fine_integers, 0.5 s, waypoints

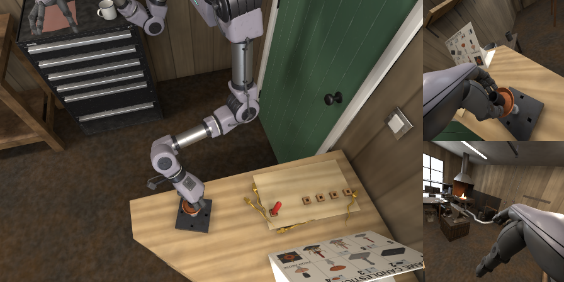R 503 -147 538, 22 52 -83, 88 25 40, 96, tips 15 -12 123, 26 105 124, 5 106 125, -16 106 122, -40 102 103. L 302 454 164, 1 0 -100, 49 -87 0, 38, tips 15 -20 125, 23 -73 125, 5 -73 125, -11 -40 66, -27 -38 59. Base. Camera 354 775 1100, -21 -48 -85, -91 42 -1
50341,-14685,53844,-16301,-23986,-8819,9600,1503,-1207,12306,2592,10549,12442,500,10639,12530,-1611,10624,12172,-3973,10206,10316,30229,45435,16383,30395,7941,138,3766,1478,-2024,12468,2281,-7287,12542,500,-7292,12491,-1132,-4015,6572,-2710,-3788,5946,0,0,0

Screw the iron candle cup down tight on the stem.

50302,-14702,53826,-16290,-23980,-8809,9600,1499,-1201,12307,2592,10539,12445,500,10631,12533,-1610,10615,12175,-3972,10200,10320,30092,45392,16374,30276,8432,-44,3085,1478,-2524,12468,2281,-6887,12542,500,-6992,12591,-1138,-4014,6582,-2742,-3799,5891,-5,-14,2
